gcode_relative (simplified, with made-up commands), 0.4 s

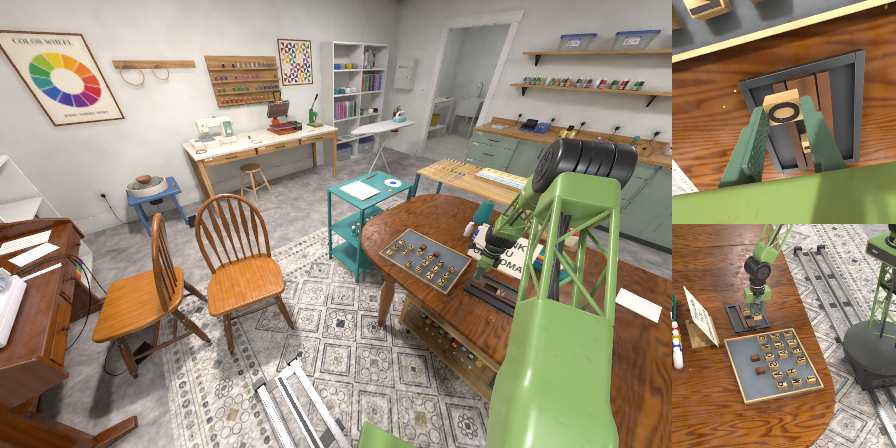R 914 -118 70, 0 0 -100, 93 -37 0, 35. Base. Camera 21 228 878, 75 31 -59, 38 -93 0

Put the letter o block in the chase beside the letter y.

G91 G1 X-5.6 Y-66.4 Z-14.4 A0.0 B0.0 C0.0 S21.9
